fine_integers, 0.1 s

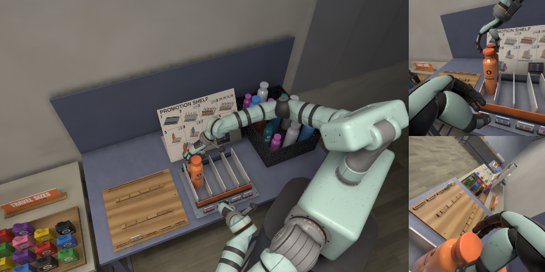R 533 15 233, 0 0 -100, 61 79 0, 55, tips 12 5 105, 20 72 105, 6 72 105. L 290 108 226, 8 -57 -82, -99 -16 1, 13, tips 13 -27 104, 20 -52 106, 6 -52 105. Base. Camera 48 576 1348, 38 -49 -79, -80 -60 -1
53280,1455,23303,10209,29710,-21,5483,1228,497,10460,2037,7239,10535,601,7240,10501,29018,10776,22557,20281,-17252,6382,1256,1268,-2695,10448,1993,-5201,10555,561,-5220,10508,0,0,0

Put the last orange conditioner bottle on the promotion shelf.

53284,1376,23895,10211,29712,-22,5478,1237,465,10455,2034,7325,10532,597,7320,10502,29033,10786,22549,20288,-17263,6384,1240,1276,-2681,10449,1993,-5207,10554,560,-5225,10506,-3,-3,4
